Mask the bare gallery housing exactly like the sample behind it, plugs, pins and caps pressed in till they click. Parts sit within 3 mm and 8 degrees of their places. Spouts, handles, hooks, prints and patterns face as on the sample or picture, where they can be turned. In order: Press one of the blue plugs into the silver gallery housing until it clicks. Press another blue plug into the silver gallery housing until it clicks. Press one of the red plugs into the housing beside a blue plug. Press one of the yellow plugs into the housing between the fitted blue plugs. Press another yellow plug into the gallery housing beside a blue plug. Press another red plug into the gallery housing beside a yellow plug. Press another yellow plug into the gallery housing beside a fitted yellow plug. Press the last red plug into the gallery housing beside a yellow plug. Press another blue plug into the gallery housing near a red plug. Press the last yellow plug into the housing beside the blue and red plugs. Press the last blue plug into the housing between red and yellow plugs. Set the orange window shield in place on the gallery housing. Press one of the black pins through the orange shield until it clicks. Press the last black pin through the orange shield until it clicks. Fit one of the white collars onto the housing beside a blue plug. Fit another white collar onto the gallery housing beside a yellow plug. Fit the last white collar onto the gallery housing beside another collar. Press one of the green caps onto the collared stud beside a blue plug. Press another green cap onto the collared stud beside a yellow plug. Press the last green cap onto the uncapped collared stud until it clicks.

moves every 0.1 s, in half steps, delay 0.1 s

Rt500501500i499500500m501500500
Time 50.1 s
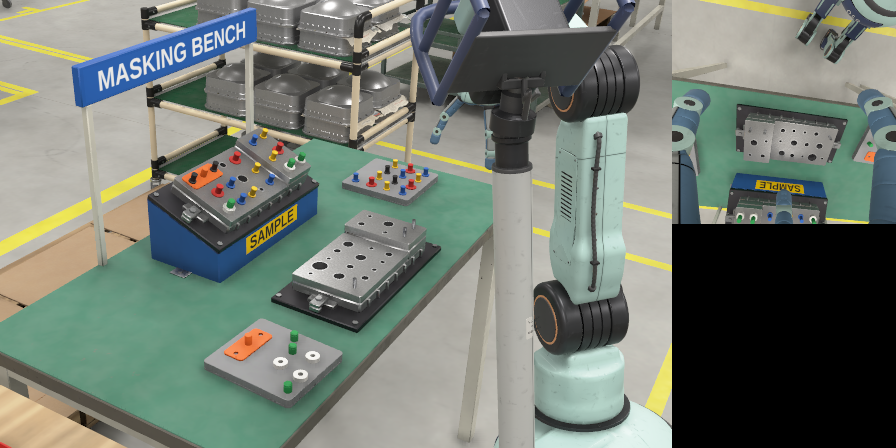C528 R568659628500600501421501439142t500418647i571541647m429541647e590601543

R500500500500510500500t500512500i490494500m510494500
R500500500500524500500
R500500500500534500500t500510499i491495499m509495499
R500500500500536500500t500507499i491495499m509495499
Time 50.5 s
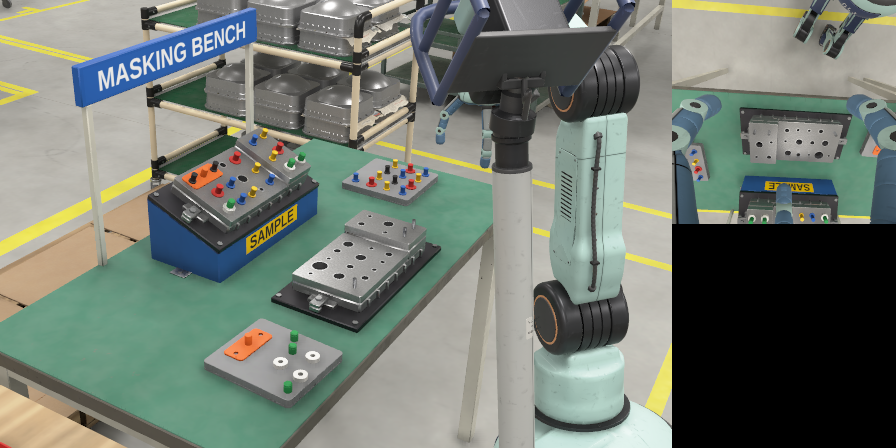C528 R568659628500600501414501449125t500429647i561535647m439535647e590601543

R500500500500526500500t500506500i490495500m510495500
R500500500500512500500t500505500i490494500m510494500
Rt500506500i489494500m511494500
Rt500507500i490494500m510494500
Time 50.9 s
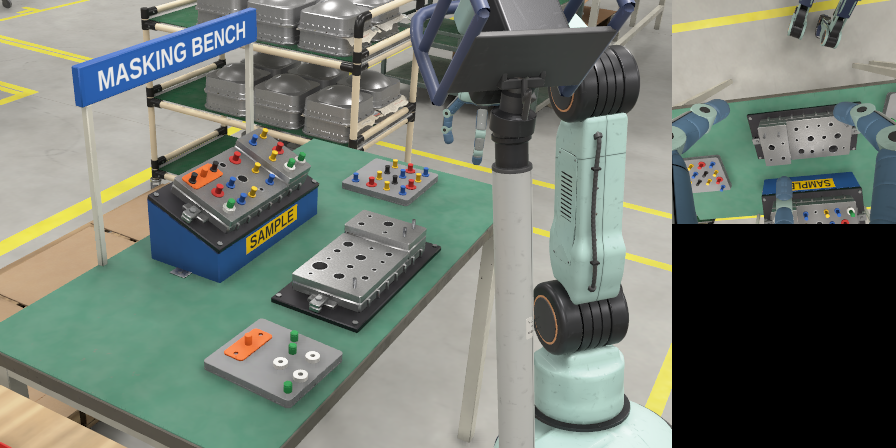C528 R568659628500600501407500463100t500438646i548528647m452528647e590601543

Rt500508500i490494500m510494500
Rt500509500i490494500m510494500
Rt500509500i490494500m510494500 B501499501
Rt500509500i490494500m510494500 B502496503
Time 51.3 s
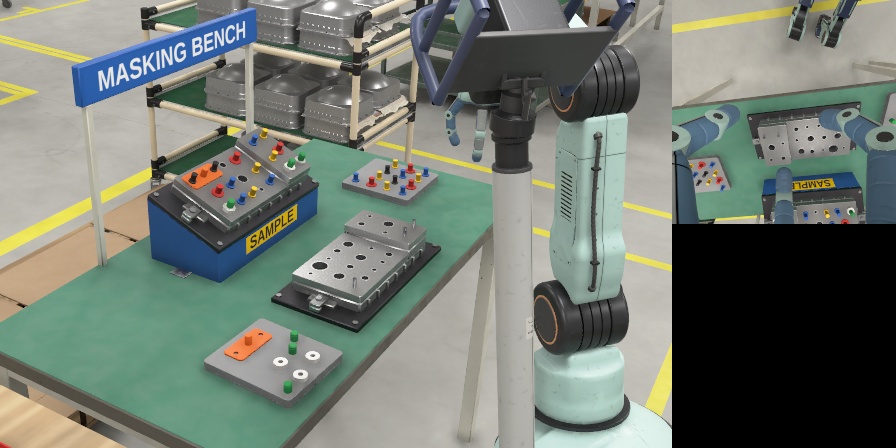C528 R568659628500600501407500463077t500447646i538522647m462522647e590601543

Rt500511500i490494500m510494500 B504492505
Rt500512500i490494500m511494500 B507488508
Rt500512500i489494500m511494500 B510484510
Rt500512500i494497500m505497500 B511480512
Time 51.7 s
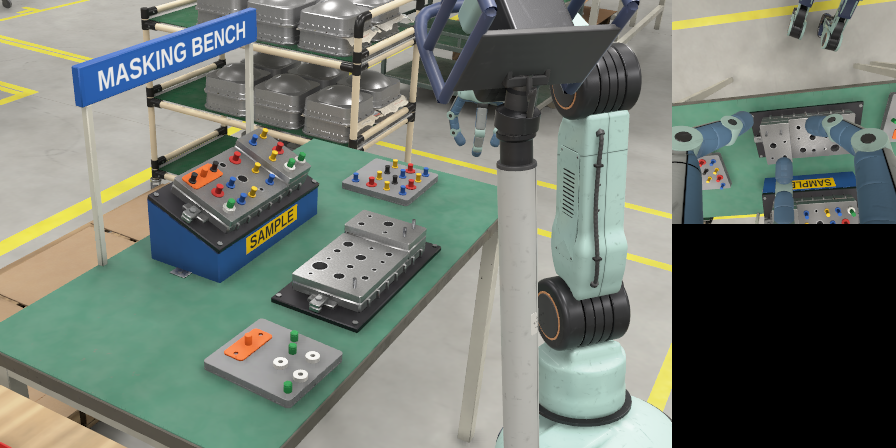C528 R569659633500600501408501460046t500463647i524514647m476514647e592601549

Rt500512500i495497500m505497500 B513477515
Rt500512500i497498500 B515475517
Rt500505498i490494496m510494496 B516472518
Rt500499500i499499500m501499500 B518469520
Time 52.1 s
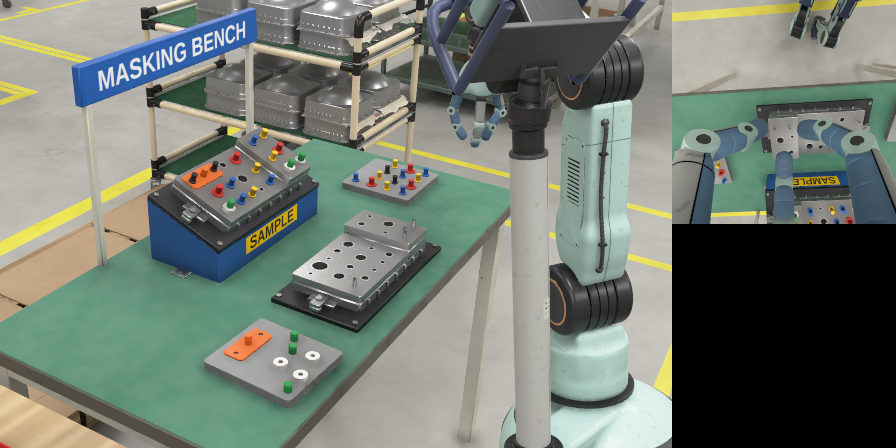C528 R569659642500600501410501457030t500476647i519511647m481511647e595601557

Rt500507498i492495497m508495497 B519468522
Rt500518493i482490489m518490489 B520467523
Rt500499501i503502501m497502501 B521464524
Rt500495503 B522463524
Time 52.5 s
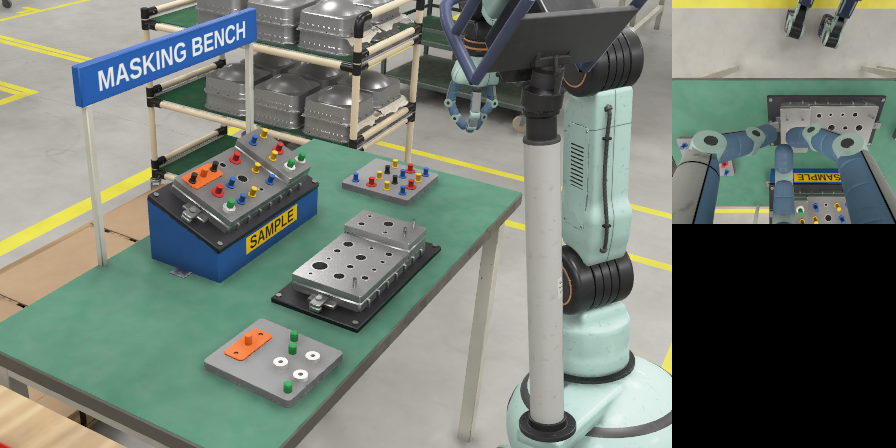C528 R568659655500600501413501450003t500487642i506504641m494504641e600601573

B522463524
B522463525
B522463525
B522463524
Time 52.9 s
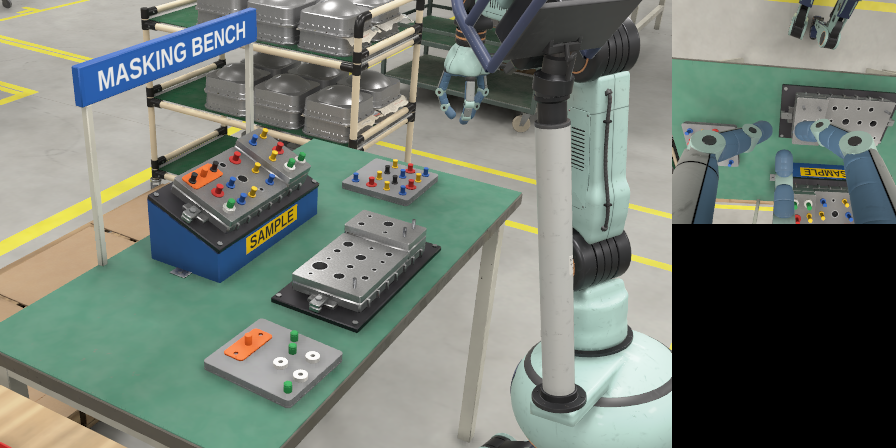C528 R566659674500600501418501443026t500479647i518510646m482510646e606601596

B521464524
B520466523
B519468522
B517470520
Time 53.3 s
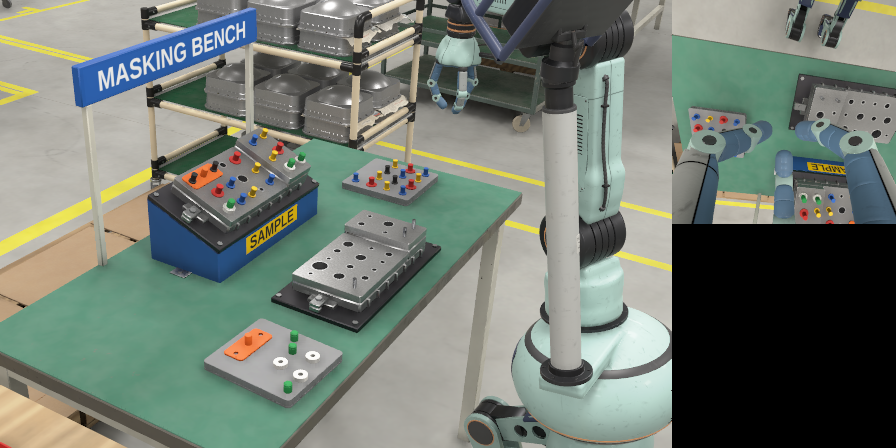C528 R564659687500600501421501438026t500478647i518511646m482511646e608601609

B516472518
B515475516
B513478514
B511481512
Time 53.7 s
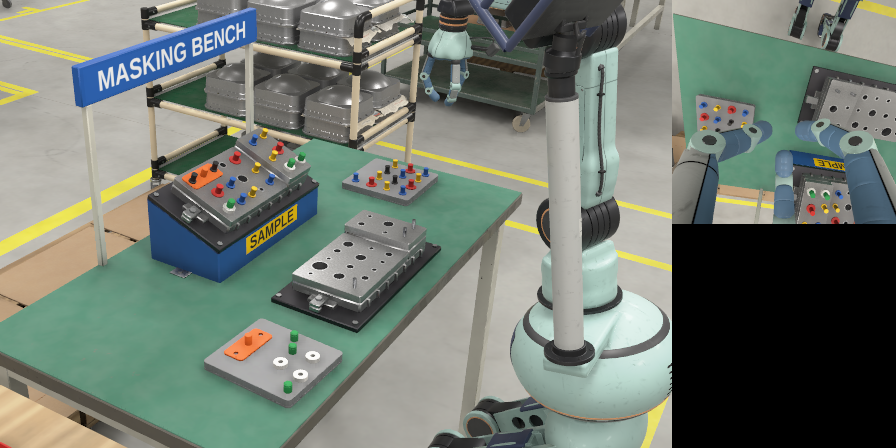C528 R561660698500600501425500434026t500478647i518511646m482511646e609601624

B509485510
B506489508
B504492506
B502495503
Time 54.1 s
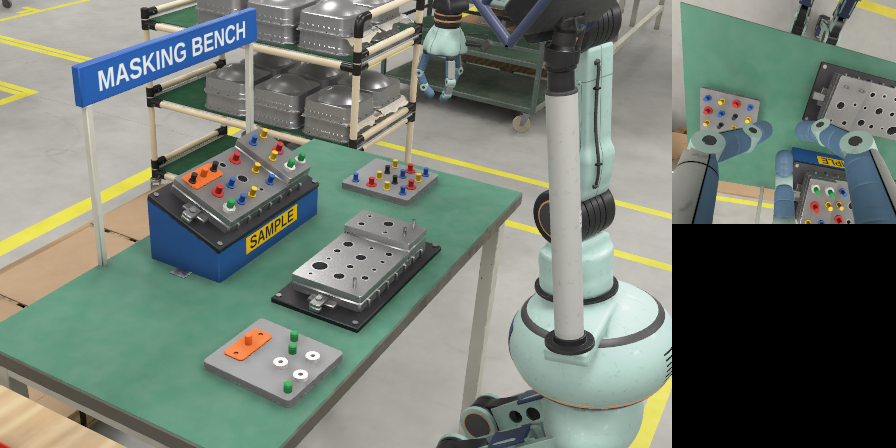C528 R560660703500600501427500432026t500478647i518511646m482511646e610601631

hold
hold
hold
R501508510
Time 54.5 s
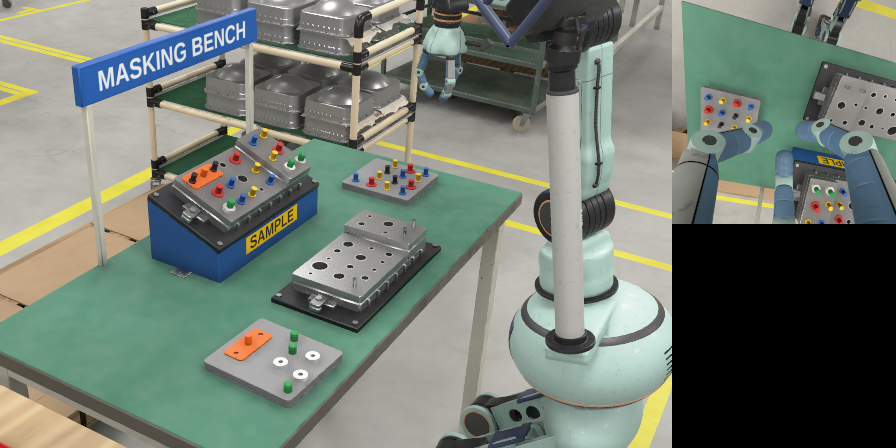C528 R560659704500600501427500432026t500478647i518511646m482511646e610601633

R501518524500504500500
R502532541500512500500
R503544557500520500500
R504552566500528500500
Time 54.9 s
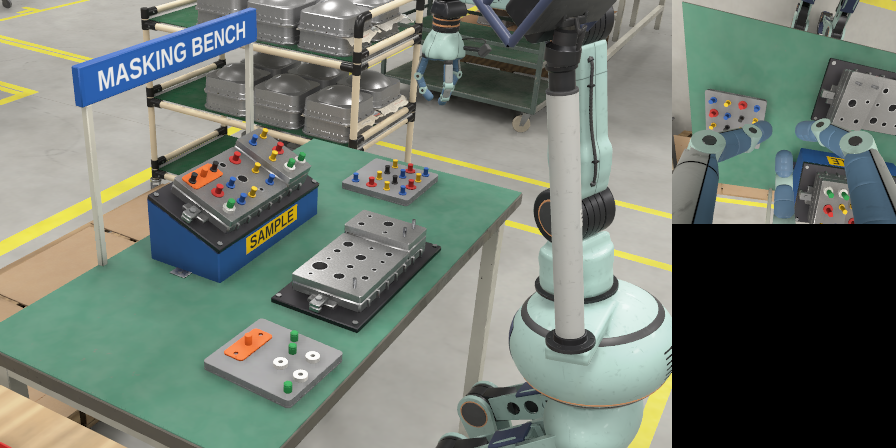C528 R560665710500600501423500436026t500479647i518511646m482511646e608601636

R503556571500532500500
R503554568500534500500
R506552565501536499500
R504546561503536500500
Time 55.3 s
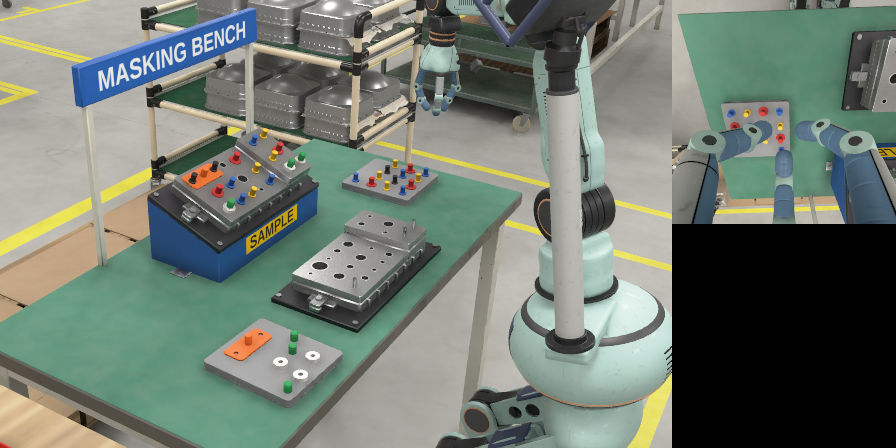C528 R561677726500600500410500457026t500479647i518511646m482511646e601604648

R504546558501536501500
R503544557500534500500
R503544557501534499500
R503544557503534500500
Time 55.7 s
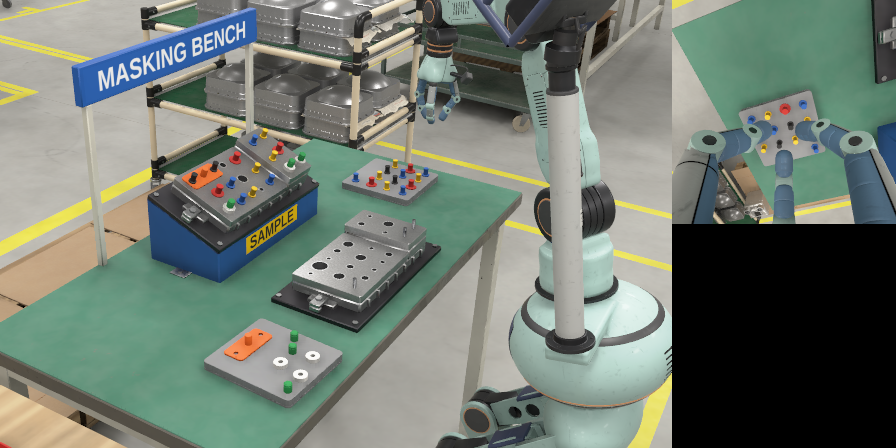C528 R562687739500600500401500483026t500479647i518511646m482511646e597608659

R504544555501536501500
R504544558500536500500
R503546557500534500500
R503550557500536500500
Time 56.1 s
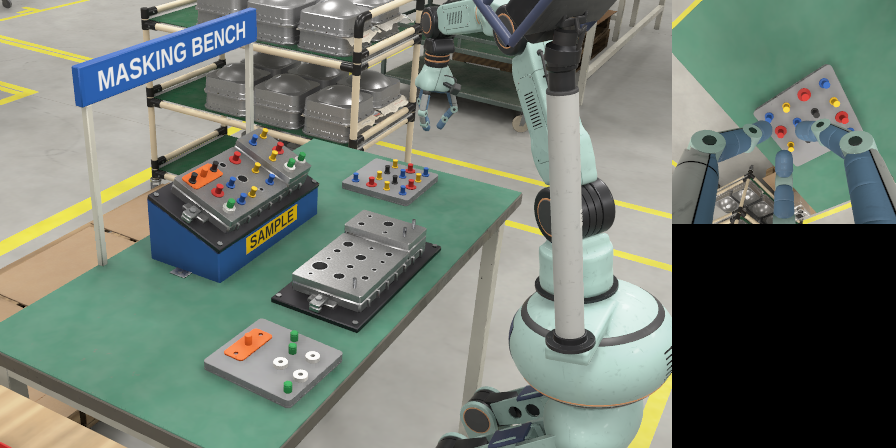C528 R563697752500600500401500510026t500479647i518511646m482511646e593614671

R504554555501536499500
R503564548503534500500
R502574538501534501500
R502578527500530500500
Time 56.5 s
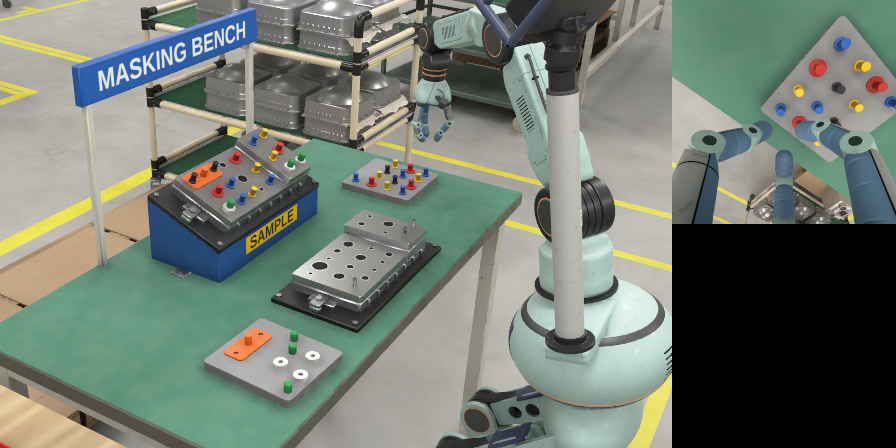C528 R564710763500600500407500537026t500479647i518511646m482511646e591622683

R500574514500524500500
R500558506501518501500
R501536501503512500500
R501516499
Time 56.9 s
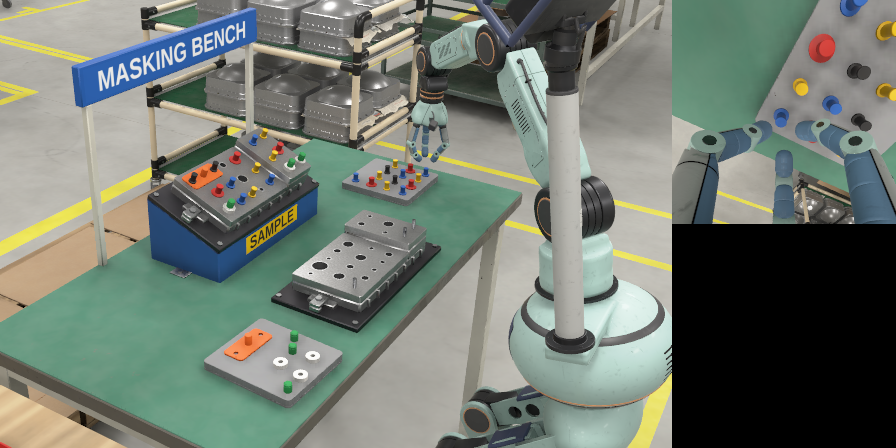C528 R564724766500600500415500552026t500479647i518511646m482511646e589628690

hold
hold
hold
R503512497
R504526496t500505500i496498500m504498500
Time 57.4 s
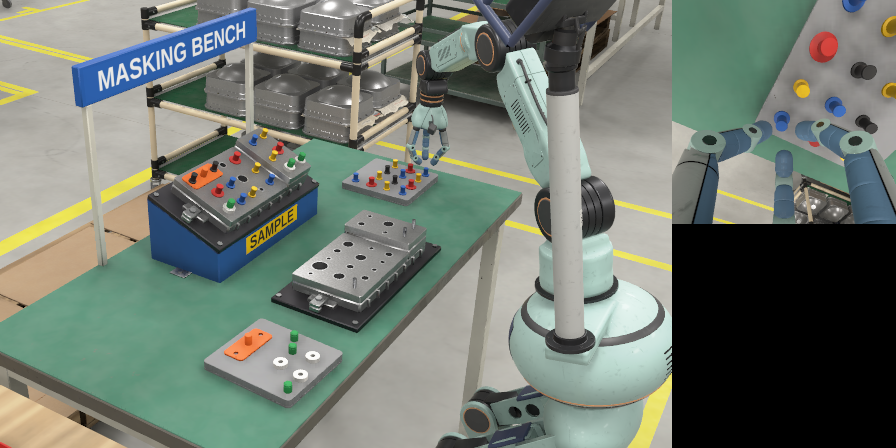C528 R564726766500600501415500553026t500479647i518511646m482511646e589629690

R506534497
R503534497t500505500i496498500m504498500
R501520499t500505500i496498500m504498500
R500506500t500505500i496498500m504498500
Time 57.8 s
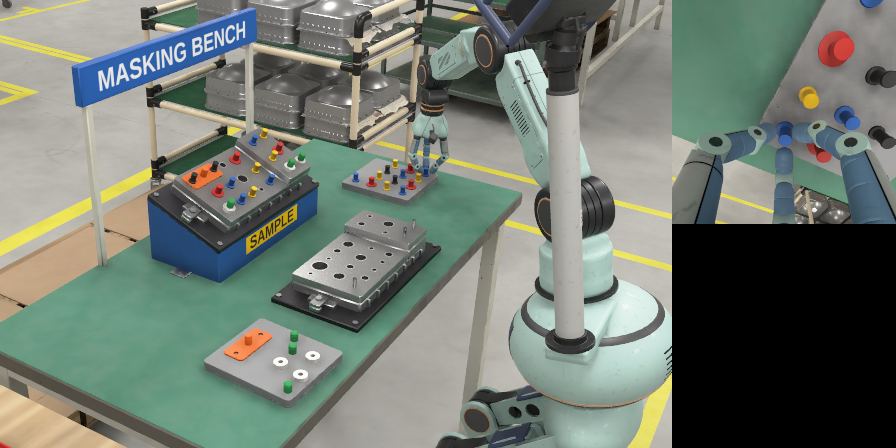C528 R565732765500600501415500553018t500483647i515509646m485509646e588630691

Rt500505500i496497500m504497500
Rt500505500i496497500m504497500
Rt500501499i499499499m501499499
R500498500t500504498i495497497m505497497
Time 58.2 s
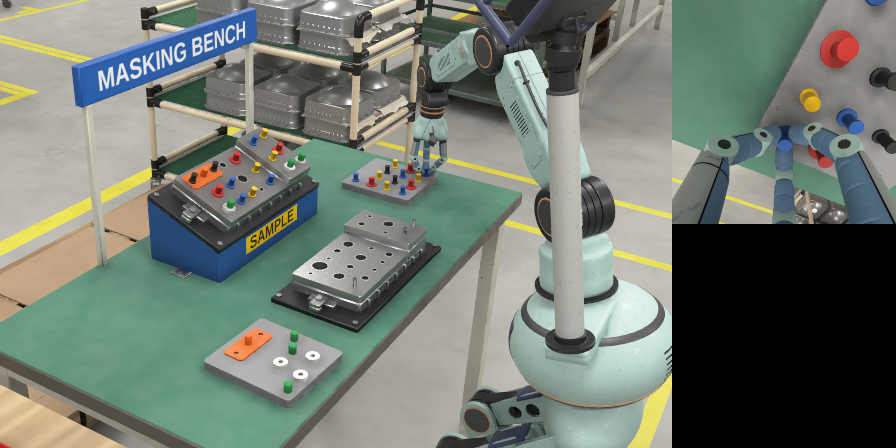C528 R565733765500600501415500553010t500488647i512507647m488507647e588630691

R500486500t500507495i491495494m509495494
R499470499t500509496i489494494m511494494
R497448492500496500500t500508496
R496430482500492500500
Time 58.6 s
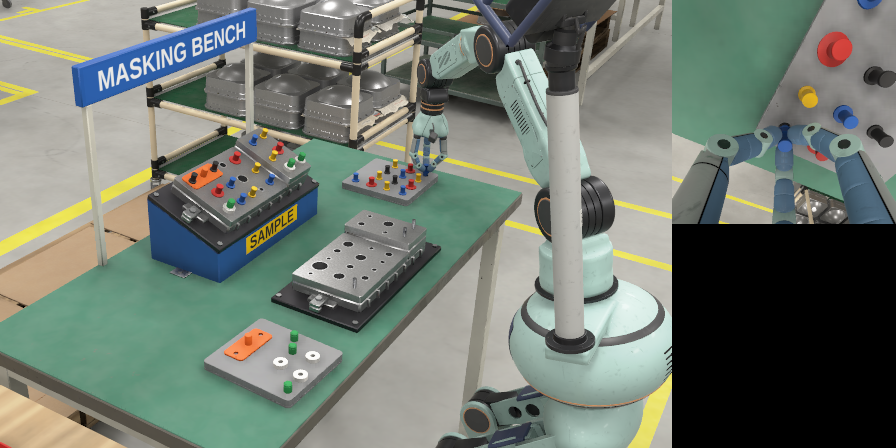C528 R565730765500600501415500553008t500489646i511506646m489506646e589629690

R487424459500488500500
R480434435497486500500
R476450417497484500500
R471468404500482500500
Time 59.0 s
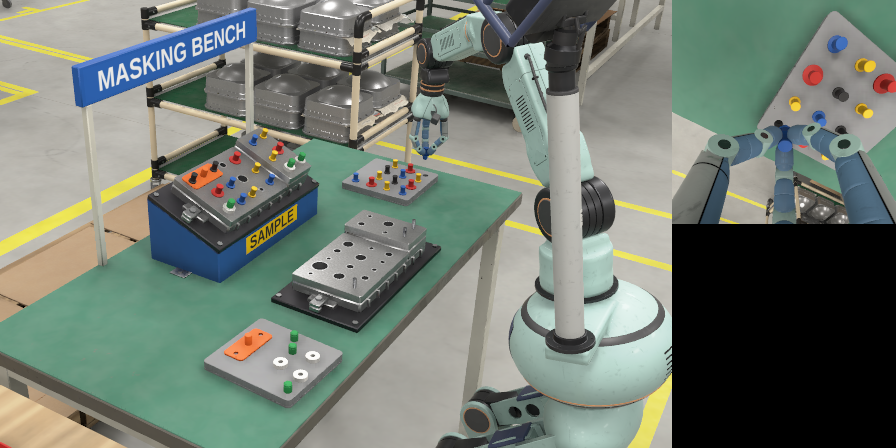C528 R561713754500600500410500545008t500489646i511506646m490506646e590618676

R470484400500480500500
R469492398499480499500
R469498398497478500500
R470500400497478500500
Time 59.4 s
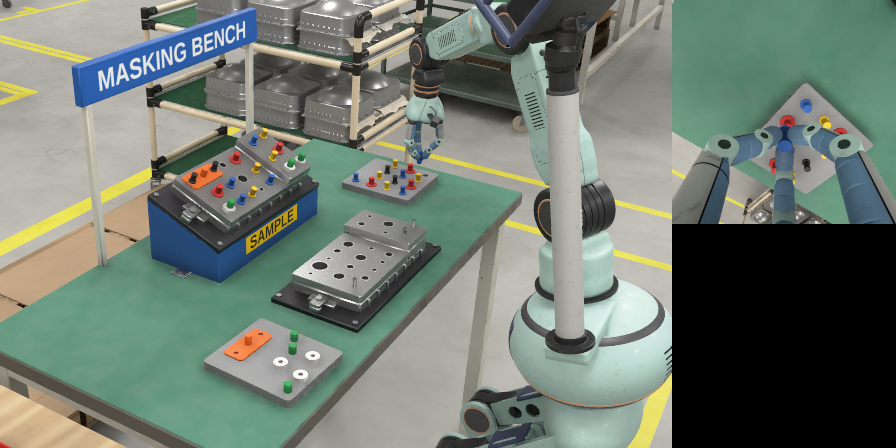C528 R554710731500600501405500530008t500489646i511506646m490506646e593610660

R469500401500478500500
R467500397500476500500
R469500398497476500500
R470500400497476500500
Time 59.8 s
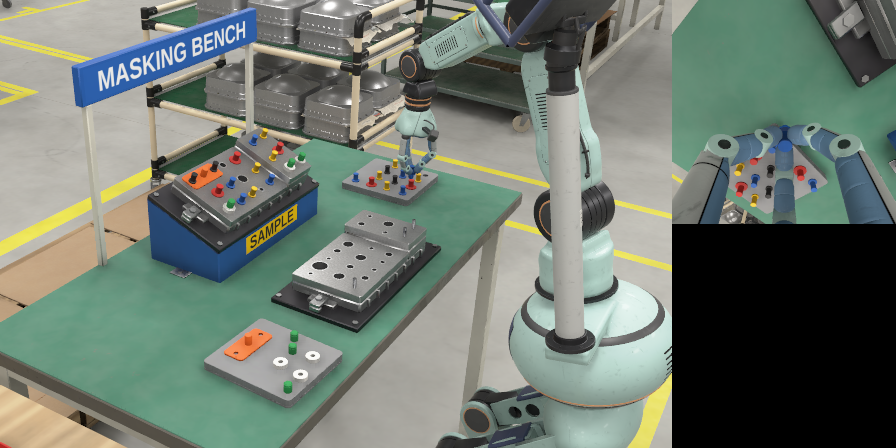C528 R548710711500600502401500515008t500489646i511506646m490506646e596606651

R469500398497474500500
R469498395499474501500
R467498397499476501500
R469500398497476500500
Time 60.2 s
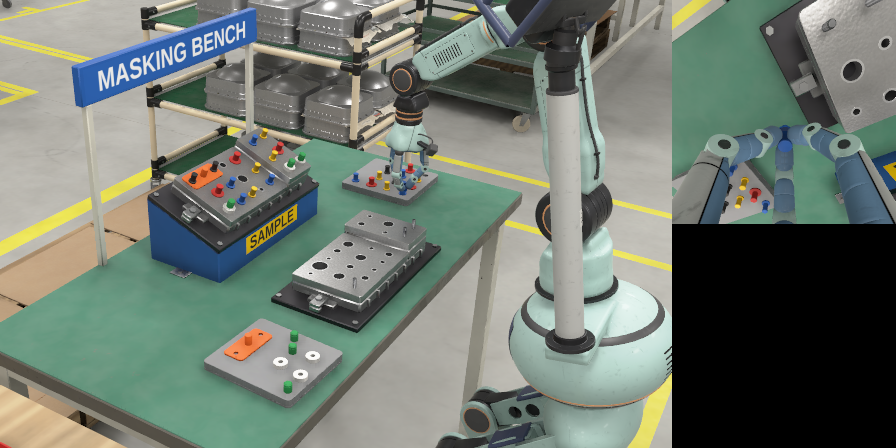C528 R541710689500600501400500496008t500489646i511506646m490506646e601603643

R469502398497476500500
R467500400499476501500
R467500400497478500500
R469500401499478499500
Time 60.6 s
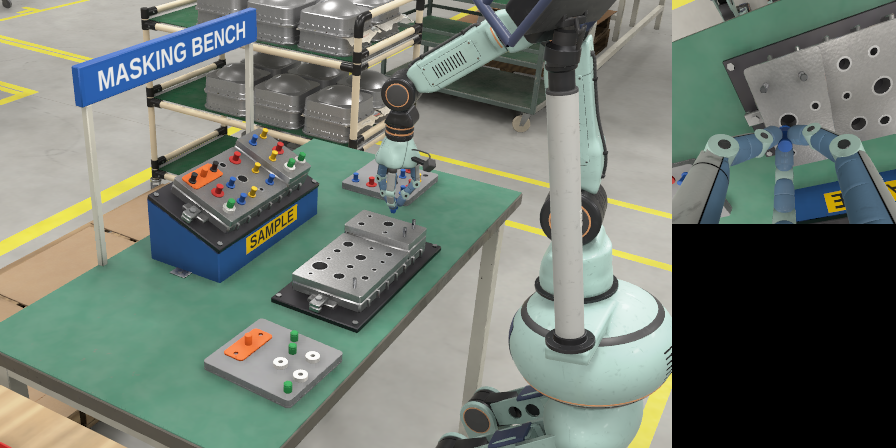C528 R533710663500600501403500475008t500489646i511506646m490506646e604602640

R467500397497478500500
R467502397499480501500
R466506398499482501500
R466510398497482500500
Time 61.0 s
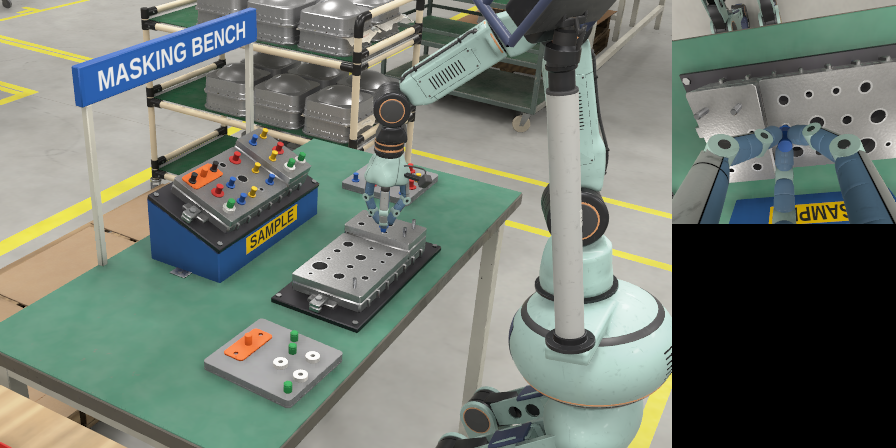C528 R527710643500600501408500462008t500489646i511506646m490506646e601603640

R470518411497486500500
R476526425497488500500
R483528452497492500500
R490526476499496501500
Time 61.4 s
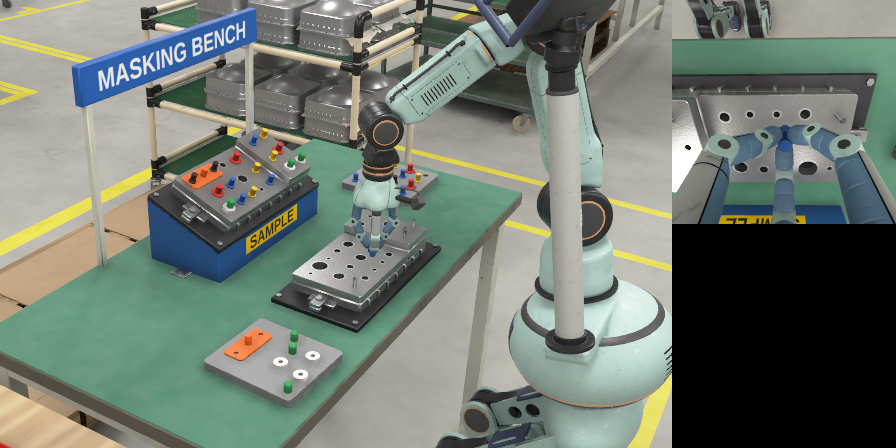C528 R521714624500600501413500451008t500489646i511506646m490506646e593605638

R497516492
hold
hold
hold
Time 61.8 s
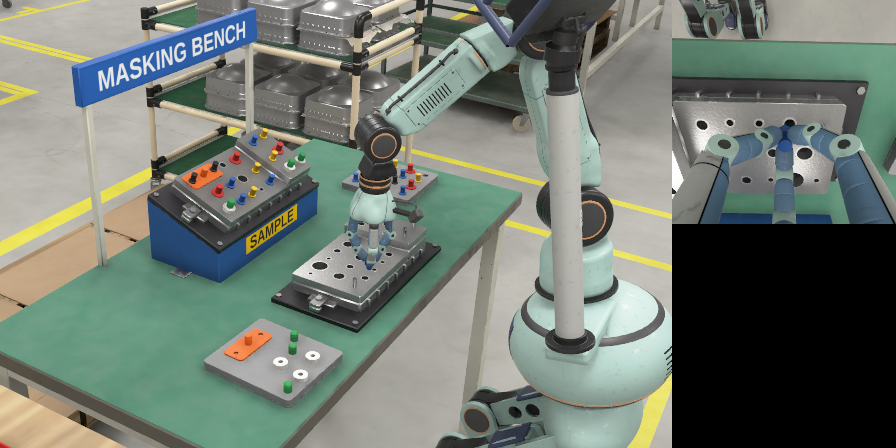C528 R520717620500600500414500450008t500489646i511506646m490506646e590606637

R492508497t500512493i484492490m515491490
R484518496t500516491i480489487m519489487
R489520497i479489486
R497518500m519489487
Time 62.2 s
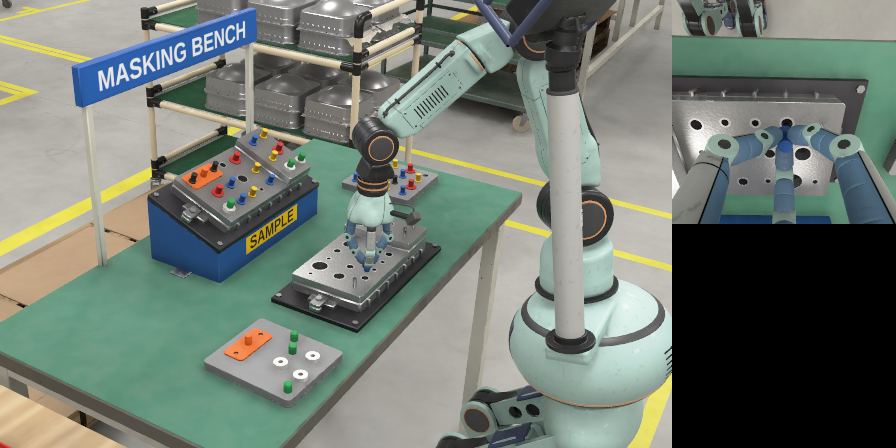C528 R518719620500600500414500450007t500490646i510506646m490506646e587607636

R501518501
R500518500
R500512500
hold
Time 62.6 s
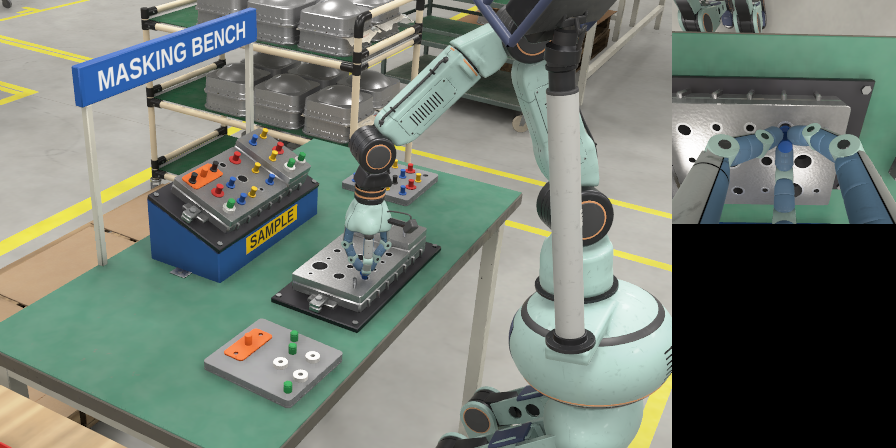C528 R517723620500600500414500450006t500490646i510506646m490506645e585607636

hold
hold
R500514500
R500524500
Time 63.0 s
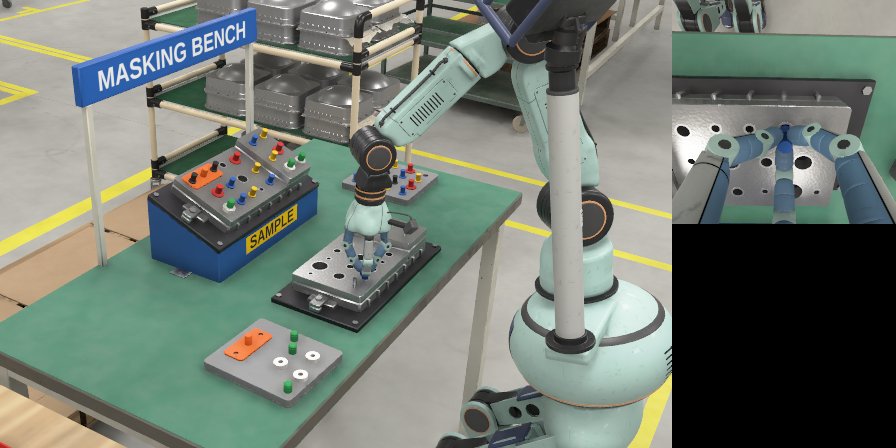C528 R518724620499600500414499450006t500490646i510506645m490506645e584608636

R500528500
R500532500501498499500i481489487
R499528501
hold
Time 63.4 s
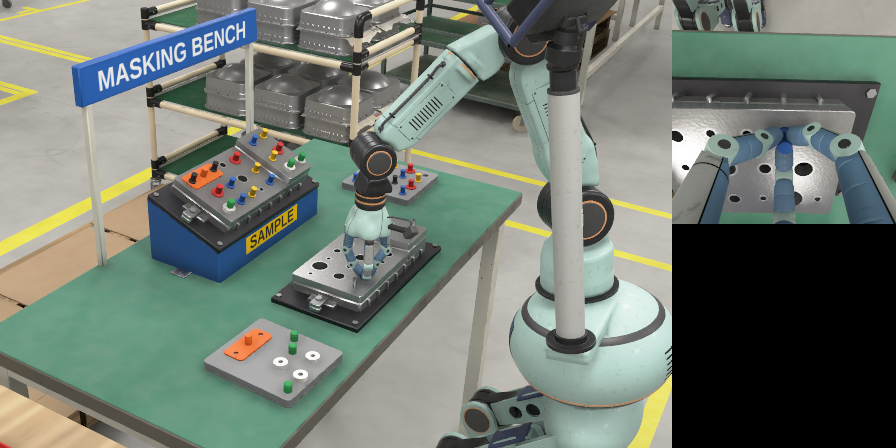C528 R518726620499600500414499449006t500490645i511506644m491506644e583608635

R500516500
R500510500
R499502501
R499496501
hold
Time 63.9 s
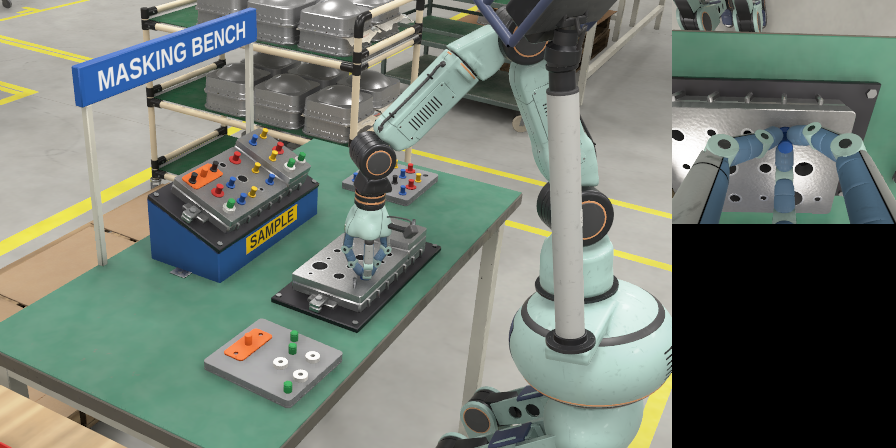C528 R518725620500600500414500449006t500490646i511506645m490506645e583608635

R500498500
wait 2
R499500501t500508496i489494494m510494494
Rt500501500i499500500m501500500
Rt500498500i502501500m498501500
R500500500t500496500i503502500m496502500
R500490500t500496499i503502499
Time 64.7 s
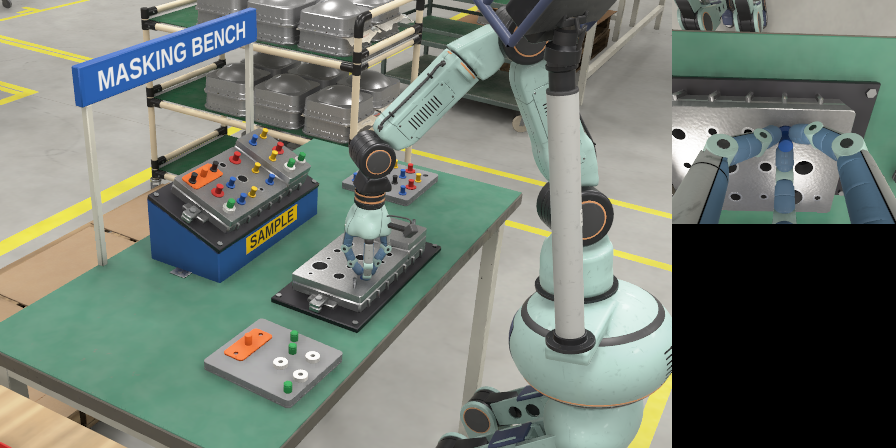C528 R518725620500600500414500449011t500488646i513507646m489507646e583608635

R500474500m498501500
R501460507500502500500t500496500i501501500m498501500
R506452520t500495501i502502501m496502501
R511458545500504500500t500495501i503502501
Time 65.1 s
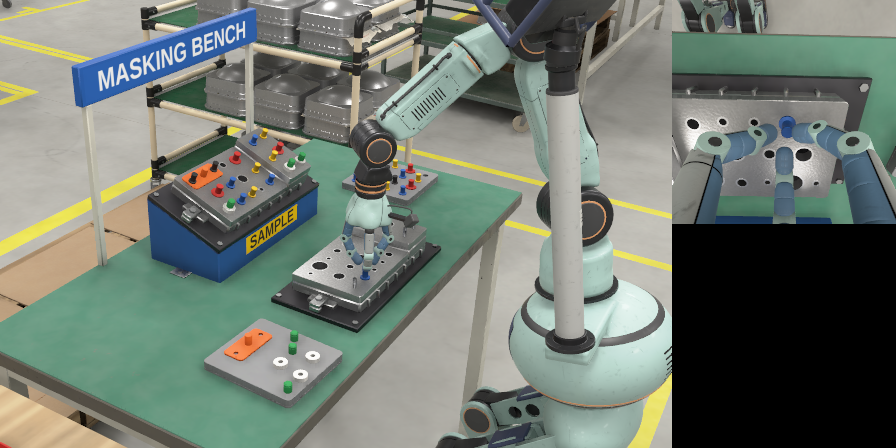C528 R518719621500600500414500450018t500483646i515509645m486509645e587607636

R517466571500508500500
R522478589499512499500i502501501
R524486597500512500500
R526494599501514499500m499500500
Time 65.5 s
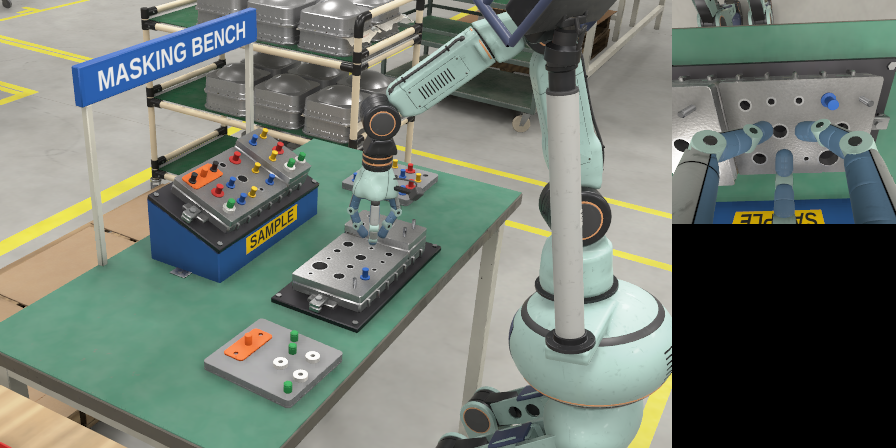C528 R522712637500600499410499456025t500479647i518511646m483510646e595604639

R527498600501516499500
R524500600501516499500
R524500603503516500500
R524500600503516500500
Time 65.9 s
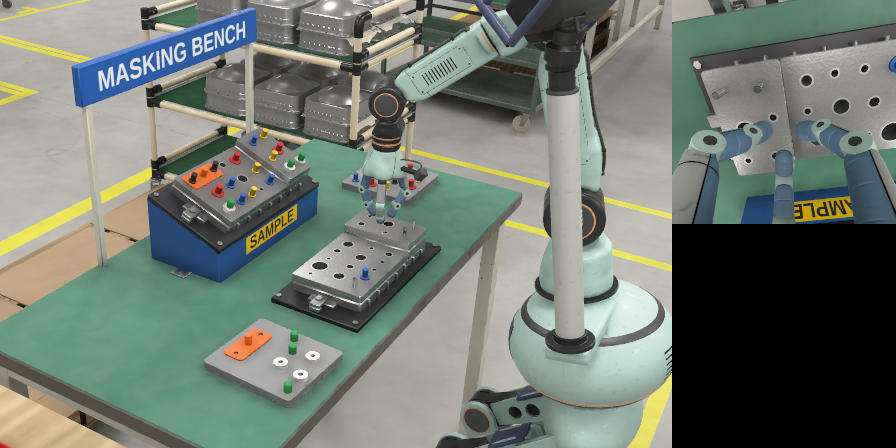C528 R528711660500600499406500466026t500479647i518511647m482510646e599603641

R524500600501516499500
R524500600500518500500
R524500600503518500500
R526502602503518500500
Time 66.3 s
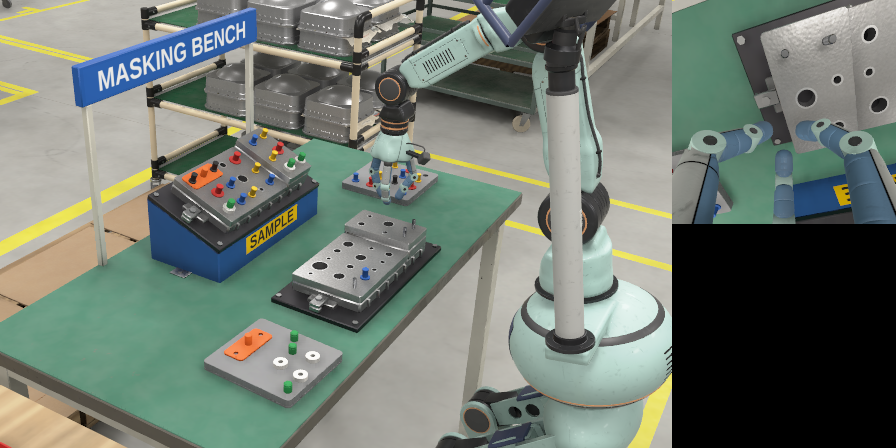C528 R534711682500600499402499479026t500479647i518511647m482510646e598604643

R524500600501518499500
R523500602501518499500
R524502603503516500500
R526506602503516500500
